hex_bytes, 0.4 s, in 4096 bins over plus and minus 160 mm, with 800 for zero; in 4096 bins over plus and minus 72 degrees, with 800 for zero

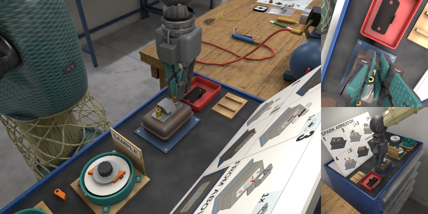R 26 347 451, 1 100 1, 84 -1 -55, 9. Camera 438, -4 67 74, 100 5 0

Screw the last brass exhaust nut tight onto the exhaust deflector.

7B68B67FA7F6802CA4FF1
